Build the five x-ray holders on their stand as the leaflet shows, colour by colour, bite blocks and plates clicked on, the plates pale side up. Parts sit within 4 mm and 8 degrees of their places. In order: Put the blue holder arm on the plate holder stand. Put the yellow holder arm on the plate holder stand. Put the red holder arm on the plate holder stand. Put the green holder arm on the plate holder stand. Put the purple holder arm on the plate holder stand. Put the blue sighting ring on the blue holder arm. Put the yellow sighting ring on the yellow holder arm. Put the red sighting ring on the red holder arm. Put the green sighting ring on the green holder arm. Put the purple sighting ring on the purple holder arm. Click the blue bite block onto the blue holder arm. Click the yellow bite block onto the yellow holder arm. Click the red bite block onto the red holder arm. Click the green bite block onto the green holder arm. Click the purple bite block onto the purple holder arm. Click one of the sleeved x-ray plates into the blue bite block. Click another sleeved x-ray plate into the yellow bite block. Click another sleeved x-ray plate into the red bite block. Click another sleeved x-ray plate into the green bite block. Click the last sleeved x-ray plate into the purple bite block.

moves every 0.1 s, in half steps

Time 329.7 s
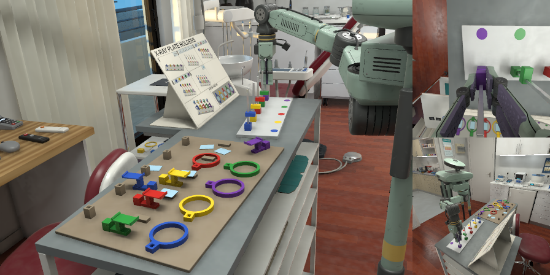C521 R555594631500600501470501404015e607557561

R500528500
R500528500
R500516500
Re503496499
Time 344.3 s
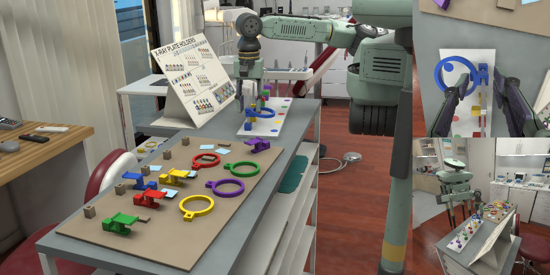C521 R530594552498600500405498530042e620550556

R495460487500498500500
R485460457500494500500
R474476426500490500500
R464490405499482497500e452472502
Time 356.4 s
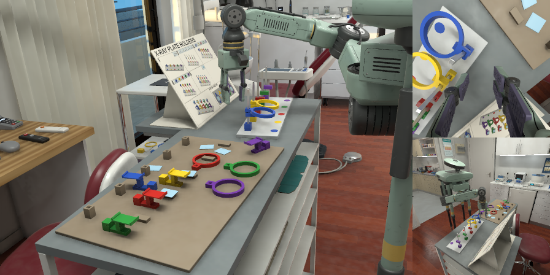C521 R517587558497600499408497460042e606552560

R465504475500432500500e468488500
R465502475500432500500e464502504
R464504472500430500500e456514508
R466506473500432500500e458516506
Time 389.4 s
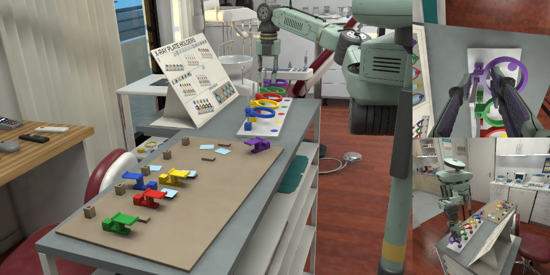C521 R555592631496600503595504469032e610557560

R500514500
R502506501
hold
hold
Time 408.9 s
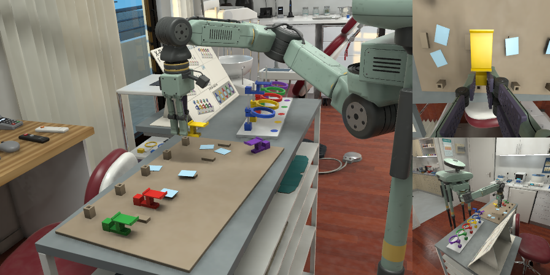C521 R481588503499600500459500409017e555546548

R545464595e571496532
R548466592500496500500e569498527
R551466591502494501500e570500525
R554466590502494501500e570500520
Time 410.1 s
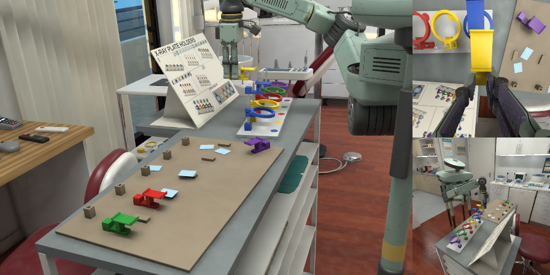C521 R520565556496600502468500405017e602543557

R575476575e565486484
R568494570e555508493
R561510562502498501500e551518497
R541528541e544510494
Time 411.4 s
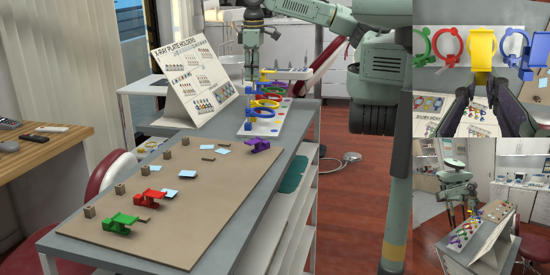C521 R535574572496600502470501405017e620545554

R498522499
R500522500
R500522500
R500520500e504504500
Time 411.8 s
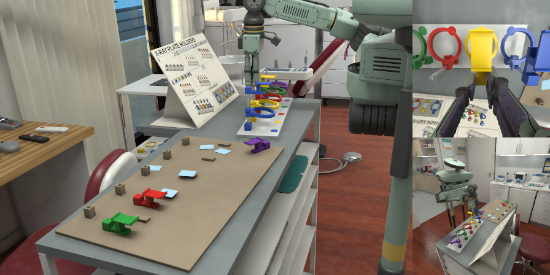C521 R535578572496600502470501405017e621547555

R499522502
hold
R499512502
R499504502
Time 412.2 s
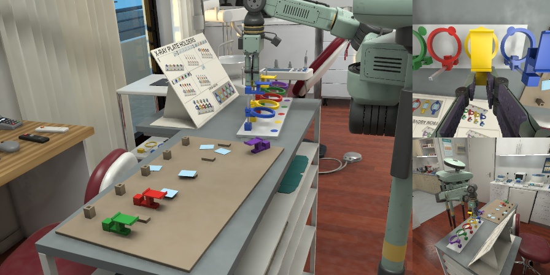C521 R535578572496600502470501405017e621547554

R499494502
R500486500
R501484498
hold
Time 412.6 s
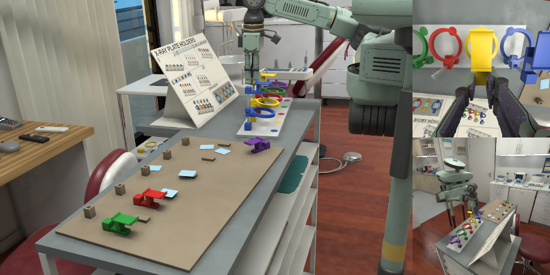C521 R535576572496600502470501405017e621546554

hold
hold
R500508500
R499514502
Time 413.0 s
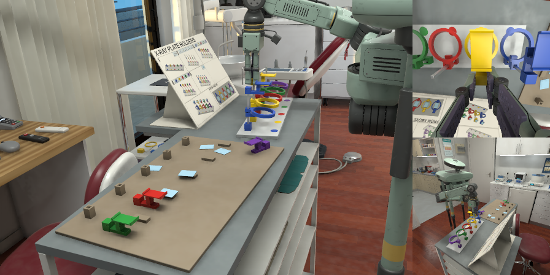C521 R535577572496600502470501405017e621546554

R499512502
R498504499500500500519
hold
hold
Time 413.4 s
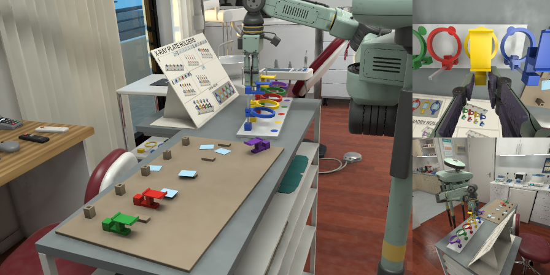C521 R535578572496600502470501405028e621547555

hold
hold
hold
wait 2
R501476498
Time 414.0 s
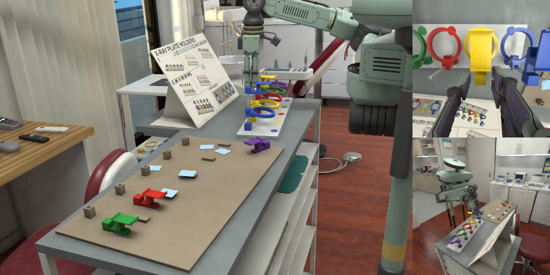C521 R535577572496600502470501405037e621547555

R500452496e493472491
R488448478e485464489
R474460454
R457480432500502500500
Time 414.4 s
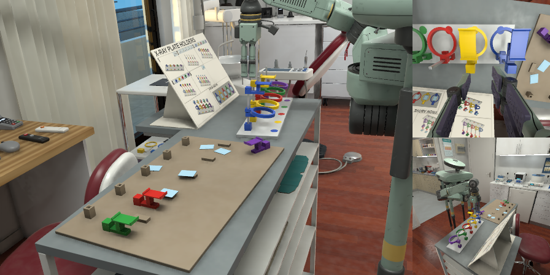C521 R532568567496600502470501405037e618541553

R445498419e461478499
R440510410500502500500e455476499
R442516411498504499500e451480499
R442520411498504499500e445484501
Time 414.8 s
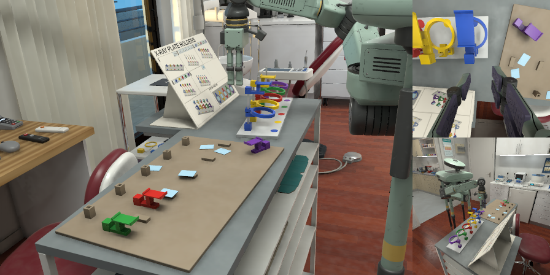C521 R521570549497600502468501405037e609536553

R440522410498504499500e433500509
R440522410498504499500e426512512
R441522413498504499500
R442522411498504499500e417510502
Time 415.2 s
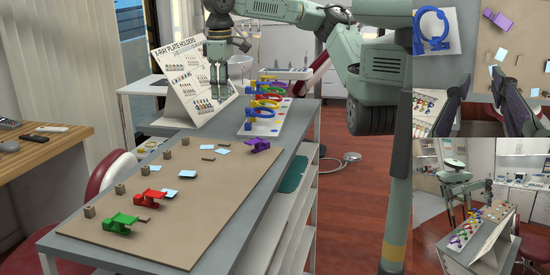C521 R507575528498600502465501406037e593536554

R442520411e412516502
R440522410497504501500
R441522413
R440522410500504500500e406516482
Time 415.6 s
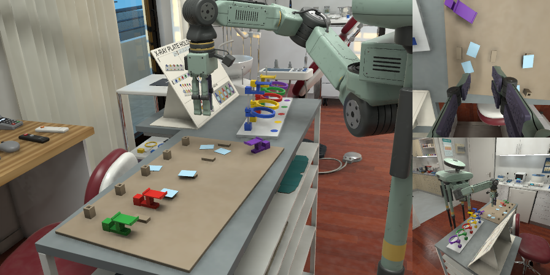C521 R495579508499600501462501407037e575538552

R439520412500504500500e403520477
R440522414498506499500e412508468
R443520413e419496460
R442520411497504501500e420496454
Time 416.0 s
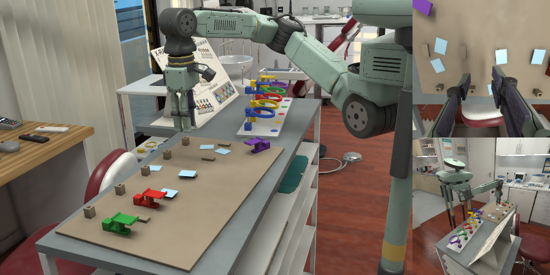C521 R483584490500600501459501409037e555539545

R440522410499504502500e419504449
R439522412499504502500e411528448
R440522410497504501500e413532444
R441522413498504499500
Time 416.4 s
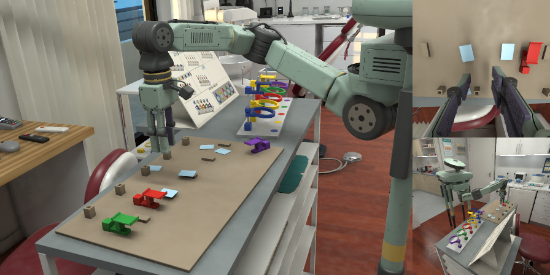C521 R470588471500600500456500410037e537543533

R441522413
R441522413499502502500
R445524419e447510430
R454528433
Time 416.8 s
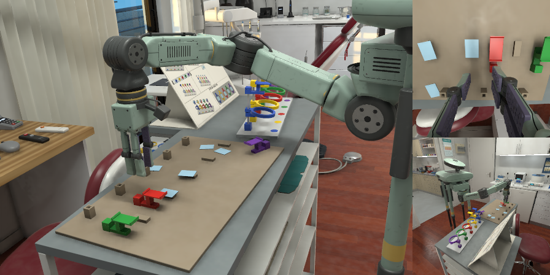C521 R459593452501600500455500411037e523546517

R469530455
R484520480
R493506495
hold
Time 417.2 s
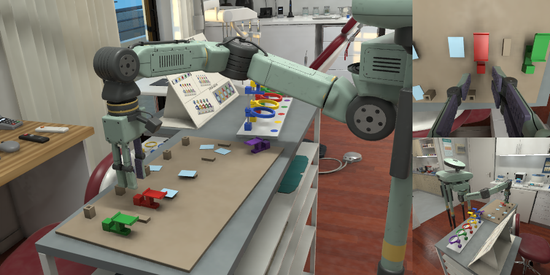C521 R456597448500600500455500411037e519548512

hold
R500520500
R500540500500502500500
R500550500
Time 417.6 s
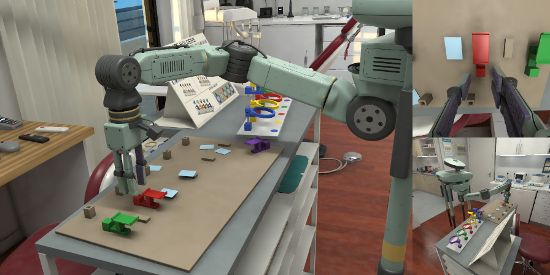C521 R456602448500600500454500411037e519550512

R499546502e499516508
R501536503e500510506
R500526500
R500514500
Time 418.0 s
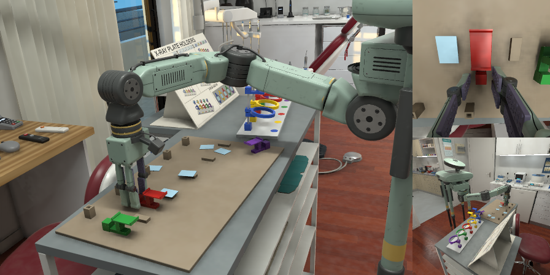C521 R456609448500600500454500411037e518553514

hold
hold
R500498500500500500473
hold
hold
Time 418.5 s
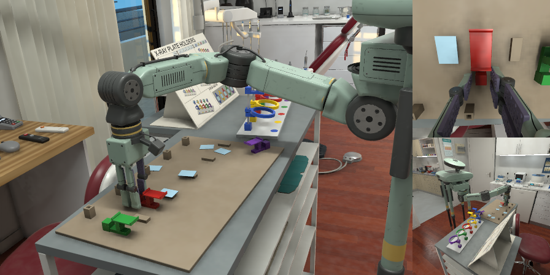C521 R456609448500600500454500411031e518554514

R500500500
hold
hold
hold
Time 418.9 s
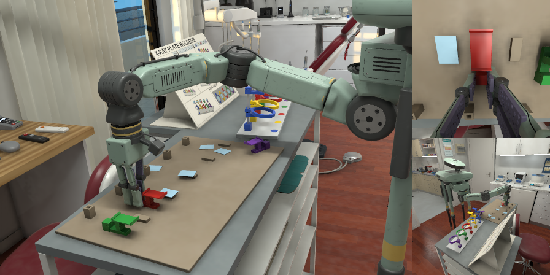C521 R456609448500600500454500411018e518554514

hold
hold
hold
R503476508
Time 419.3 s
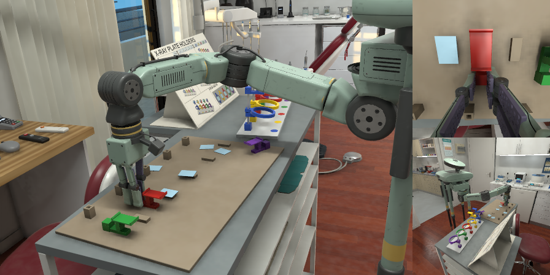C521 R456609448500600500454500411017e518554514

R509450521
R523438549e533468535
R535444573500498500500e547468554
R541452593e558474568
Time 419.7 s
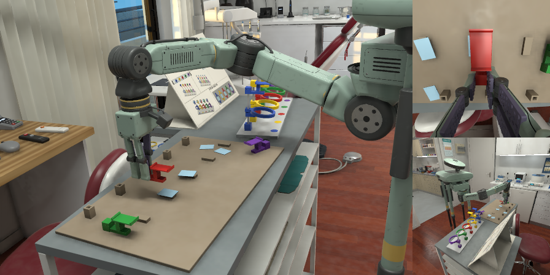C521 R461597460499600500455499411017e525548521

R544462598501498498500e562484569
R546468604501496498500e567488569
R546472604501496498500e570492566
R547474606500496500500e574494561
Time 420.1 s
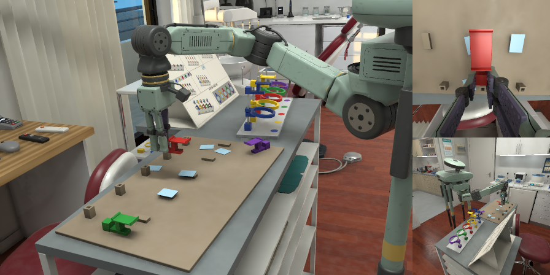C521 R470590482499600500457499410017e538545536

R546474604502496501500e575496555
R546472604503496499500e572498550
R546472602501496498500e570500544
R548474602501496498500e574500540
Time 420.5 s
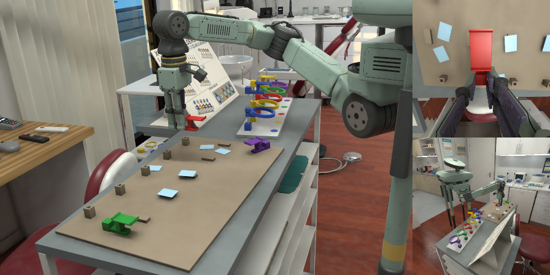C521 R480584503498600500460499408017e554545547

R550474603e576502536
R554472600502496501500e574504531
R554472598e575504527
R559472598502496501500e575504523
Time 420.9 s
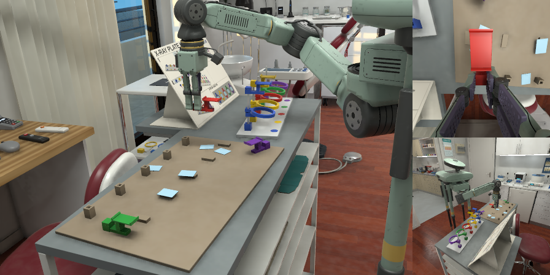C521 R491578525497600501462500408017e571546554

R562472595501496498500e572504519
R564474592501496498500e572502515
R564474590501496498500e584478502
R570472592502496501500e583476498
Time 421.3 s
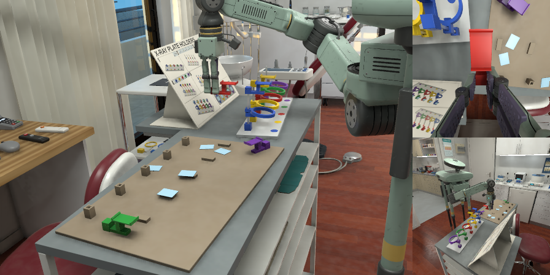C521 R504573544498600501465500406017e587545557

R572470588502496501500e574490498
R572472588e565504501
R572474588500496500500e564490492
R570474586e563478485
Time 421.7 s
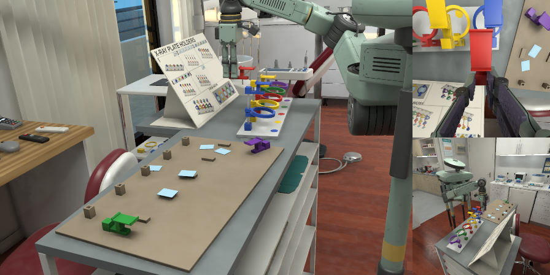C521 R517567561497600500467499405017e602543557

R570474586503498499500e551484487
R573476589503498499500e542496492
R572484588e537504494
R566500582502498501500e535506495
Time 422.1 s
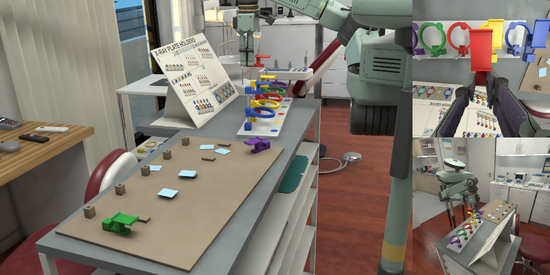C521 R534562582496600501469500405017e612542555

R561516573e537494489
R542534550e532498492
R524542530e524510499
R508530512
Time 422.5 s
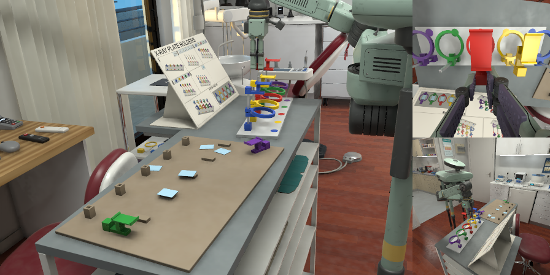C521 R542569591496600502470500405017e619543554

hold
hold
hold
hold
R498516499
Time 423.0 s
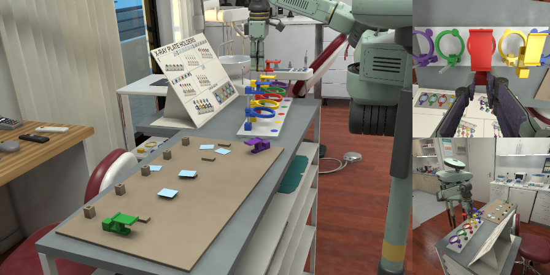C521 R542570591496600502470501405017e619544554

R496530500
R497532501500502500500
R499524502
R500520500
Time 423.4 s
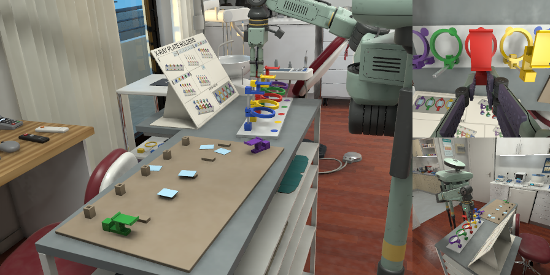C521 R541575592496600502469501405017e620547555

R500520500
R500522500
R500520500
R499522502
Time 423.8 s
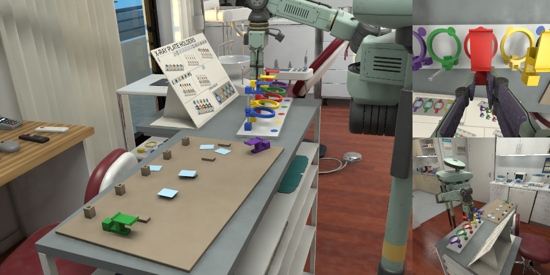C521 R541578591496600502469501405017e621549555

Re503502499
R499512502
R499504502
R499494502
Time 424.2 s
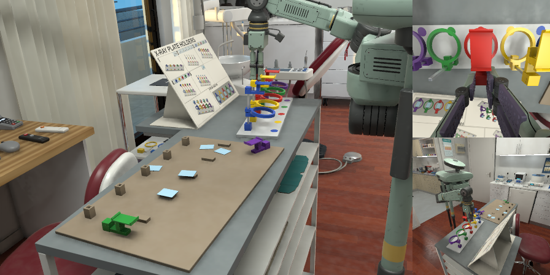C521 R541578591496600502469501405017e621548555

R500486500
R500484500
hold
R500498500
